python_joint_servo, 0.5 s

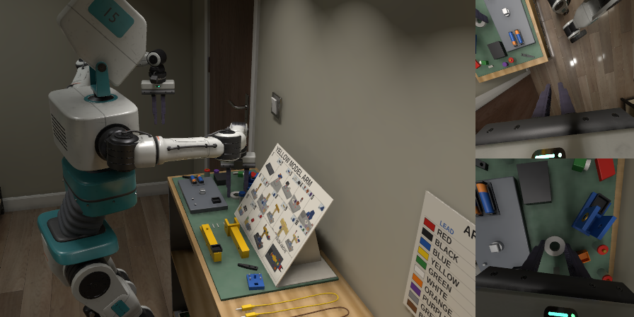R joints 86 12 -100 66 -90 78 -5, 545 -57 821, 0 0 -100, 86 -50 0, 50. L joints 114 66 -96 113 105 -101 114, 393 310 1027, 0 0 -100, -91 40 0, 18. Torso joints 341. Base. Camera -361 -1463 1706, 50 77 -40, 85 -53 3
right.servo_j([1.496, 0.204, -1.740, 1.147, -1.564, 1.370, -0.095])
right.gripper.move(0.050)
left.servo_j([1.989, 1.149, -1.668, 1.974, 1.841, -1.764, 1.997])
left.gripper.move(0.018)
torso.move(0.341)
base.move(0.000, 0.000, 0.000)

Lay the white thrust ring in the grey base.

right.servo_j([1.594, 0.246, -1.698, 1.356, -1.524, 1.454, 0.062])
right.gripper.move(0.042)
